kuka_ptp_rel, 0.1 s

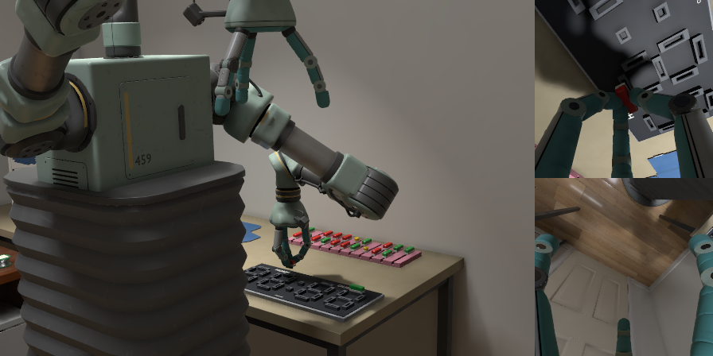R joints 119 23 -78 103 -106 133 129, 382 -65 507, 0 0 -100, 0 100 0, 142, tips 0 -82 147, 71 41 147, -71 41 147. L joints 54 24 130 135 -9 -122 -37, 28 468 58, 0 0 -100, -3 -100 0, 5, tips 0 14 145, 5 -7 143, -4 -7 144. Torso joints 456. Base. Camera 948 -781 590, -60 77 -21, 79 61 -3

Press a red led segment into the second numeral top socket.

L: PTP_REL {A1 -0.30, A2 -0.23, A3 0.48, A4 -0.44, A5 0.29, A6 0.46, A7 0.05}
L: GRIP(44.1)
